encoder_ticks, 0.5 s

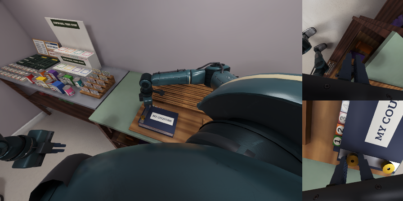R joints 60 53 -81 99 70 -78 164, 438 -262 82, 0 0 -100, -89 45 0, 24. L joints 102 52 -125 117 81 -47 -60, 421 186 152, 17 -23 -96, 79 -55 27, 7. Torso joints 483. Base. Head -35 49. Camera 93 -45 608, 54 -38 -75, -58 -81 0
2727,2650,1127,3180,2840,1161,3912,24,3203,2645,623,3379,2964,1508,1365,7,483,0,0,2048,1645,2603

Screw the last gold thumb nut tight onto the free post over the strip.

2757,2652,1085,3177,2854,1180,3386,34,3201,2644,622,3378,2963,1509,1366,9,484,0,0,2048,1645,2603
